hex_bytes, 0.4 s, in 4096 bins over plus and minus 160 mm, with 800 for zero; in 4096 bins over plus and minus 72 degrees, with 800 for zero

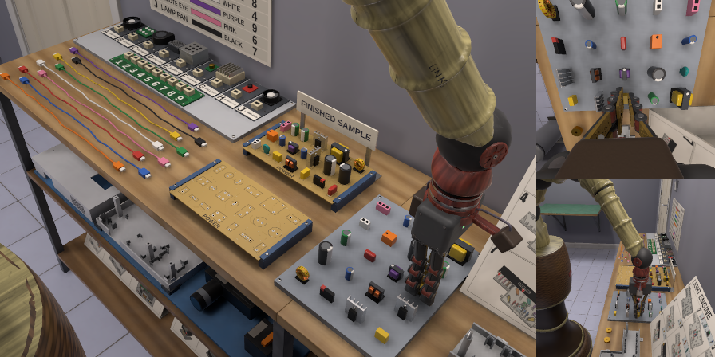R 241 645 503, 0 100 0, 70 0 72, 9. Camera 668, 1 65 76, 100 -1 0

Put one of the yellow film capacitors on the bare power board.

8097FC73580380281CFFF
